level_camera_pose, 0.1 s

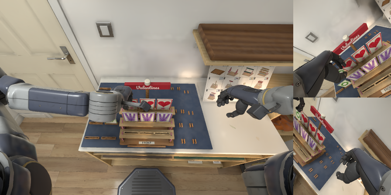R 291 402 235, 0 100 -1, -29 1 96, 32, tips 15 23 124, 21 70 126, 4 70 125, -12 71 122, -27 73 109. L -82 460 290, -1 100 8, -9 8 -99, 14, tips 15 -32 124, 24 -61 125, 7 -61 125, -10 -41 66, -21 -39 60. Base. Head 0 54. Camera 766, 0 81 58, 100 0 0
R573601309500600499471501596032t500500500i500500500m500500500r500500500l500500500 L479615323499600508491508401014t500500500i500500500m500500500r500500500l500500500 B500500500 E500500

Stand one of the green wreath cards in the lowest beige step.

Rt500501500 L478616323499600508491508401014t500501500l501500500
